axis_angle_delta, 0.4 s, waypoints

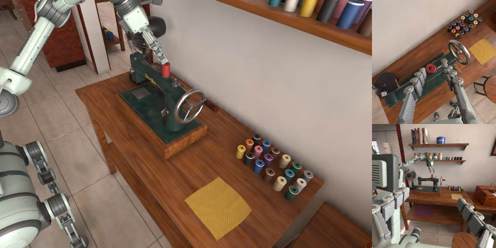R 422 -105 428, -12 99 -7, 97 10 -20, 116. L 304 676 357, 20 46 -87, 91 -41 -1, 46. Camera 848 309 682, -53 48 -70, 64 77 5

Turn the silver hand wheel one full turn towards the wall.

right position: 0.0 0.0 0.0
left position: 5.9 -0.2 1.3; rotation: 0.21 0.76 -0.61 14.3; gripper: 4.9
